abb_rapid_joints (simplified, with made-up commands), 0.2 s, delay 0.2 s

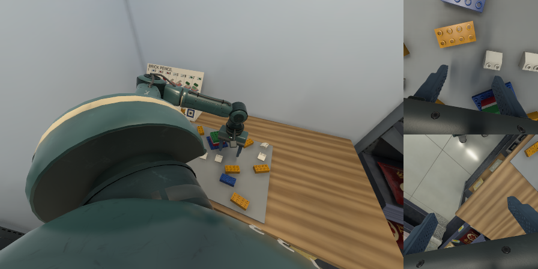R joints 112 35 -80 113 -63 103 -97, 346 -102 388, 0 0 -100, 0 100 0, 110. L joints 59 74 -78 108 76 -76 70, 387 370 77, -1 1 -100, -57 82 1, 70. Torso joints 500. Base. Head 60 43. Camera 70 72 573, 36 63 -69, 87 -50 0
T_ROB_R: MoveAbsJ [112.3,34.6,-79.7,113.2,-63.4,103.0,-96.6], v10, fine, tool0;
T_ROB_R: g_MoveTo 110.0;
T_ROB_L: MoveAbsJ [58.6,73.9,-78.0,108.5,76.0,-76.1,70.4], v10, fine, tool0;
T_ROB_L: g_MoveTo 69.7;
Set_torso [500.3];
Set_base [0.0,0.0,0.0];
Set_head [60.2,43.4];

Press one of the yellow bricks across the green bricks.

T_ROB_L: MoveAbsJ [57.8,69.5,-81.3,114.5,70.8,-75.7,104.8], v150, fine, tool0;
Set_base [-0.1,0.0,0.0];
Set_head [60.0,43.4];
